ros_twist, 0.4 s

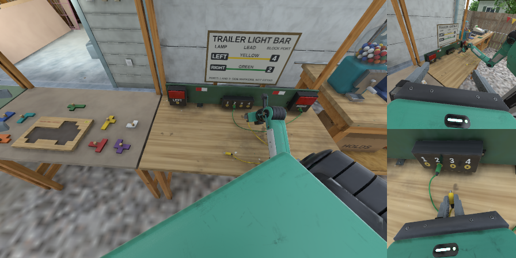R 499 -594 60, 66 -14 -73, -23 -97 -2, 13. L 554 240 432, 9 -97 -23, -99 -8 -9, 110. Base. Camera 122 -36 662, 56 -30 -77, -47 -88 0

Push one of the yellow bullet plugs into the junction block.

right_twist: {linear: {x: 0.073, y: -0.106, z: -0.007}, angular: {x: 0.00, y: 0.00, z: -0.65}}
right_gripper: {position: 0.000}
left_twist: {linear: {x: 0.000, y: 0.000, z: 0.000}, angular: {x: 0.00, y: 0.00, z: 0.00}}
left_gripper: {position: 0.110}
cmd_vel: {linear: {x: 0.000, y: 0.000}, angular: {z: 0.000}}
